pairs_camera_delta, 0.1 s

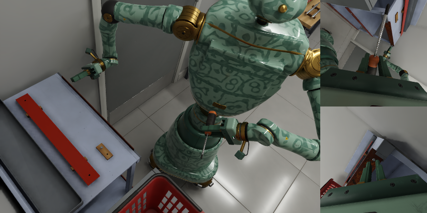R -396 -127 1162, -69 53 -49, -62 -9 78, 13. L 177 94 952, -82 4 56, -47 -60 -65, 26. Base. Camera 1838, 14 -57 -81

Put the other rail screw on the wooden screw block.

R: position x=-5 y=+4 z=-3 rotation rx=+0.0 ry=+0.0 rz=+0.1 | L: position x=+0 y=+0 z=+0 grip=-26 | base forward=+0 left=+0 turn_left=+0.0
